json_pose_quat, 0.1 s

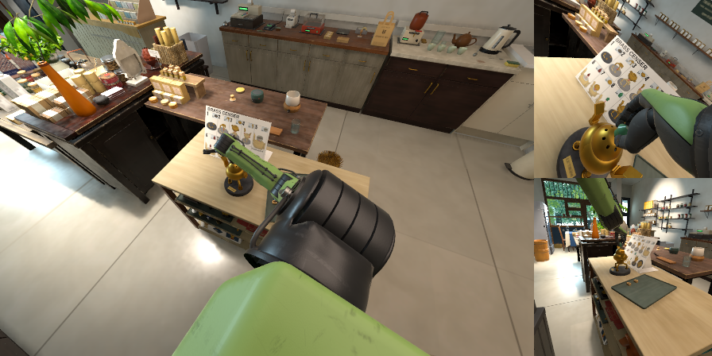R 539 -470 220, 1 -1 -100, 54 -84 1, 12, tips 15 32 124, 24 59 125, 6 59 125, -10 43 56. Base. Head -58 54. Camera 89 -63 866, 31 -50 -81, -85 -53 0
{"arm": {"position": [0.539, -0.470, 0.220], "rotation": [0.007, 0.959, 0.282, 0.001], "gripper": 0.012, "thumb": [0.015, 0.032, 0.124], "index": [0.024, 0.059, 0.125], "middle": [0.006, 0.059, 0.125], "ring": [-0.010, 0.043, 0.056]}, "base": [0.000, 0.000, 0.000], "head": [-1.012, 0.942]}

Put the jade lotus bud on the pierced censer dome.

{"arm": {"position": [0.538, -0.469, 0.214], "rotation": [0.006, 0.959, 0.282, 0.003], "gripper": 0.000, "thumb": [0.014, 0.044, 0.120], "index": [0.022, 0.052, 0.123], "middle": [0.006, 0.053, 0.123], "ring": [-0.010, 0.042, 0.056]}, "head": [-1.009, 0.942]}
